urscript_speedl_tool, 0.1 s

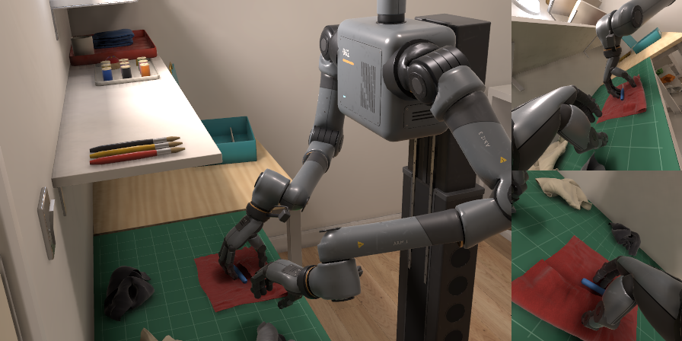R -67 777 1254, 11 99 4, -94 12 -31, 59, tips 17 8 124, 27 84 125, 6 84 125, -16 84 121. L 0 727 1056, -34 88 33, 65 47 -60, 30, tips 17 -24 124, 26 -70 125, 6 -70 124, -15 -70 121. Base. Camera 1581, -2 38 93, 100 6 0

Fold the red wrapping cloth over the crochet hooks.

speedl(in_tool([0.002, -0.029, 0.004, -0.03, -0.03, -0.04]), a=5) # right
rq_move(100) # right
set_thumb([0.000, 0.000, 0.000]) # right
set_index([0.000, 0.000, 0.000]) # right
set_middle([0.000, 0.000, 0.000]) # right
set_ring([0.000, 0.000, 0.000]) # right
speedl(in_tool([0.000, 0.000, 0.000, 0.00, 0.00, 0.00]), a=5) # left
rq_move(176) # left
set_thumb([0.000, 0.000, 0.000]) # left
set_index([0.000, 0.000, 0.000]) # left
set_middle([0.000, 0.000, 0.000]) # left
set_ring([0.000, 0.000, 0.000]) # left
set_base([0.000, 0.000, 0.00])
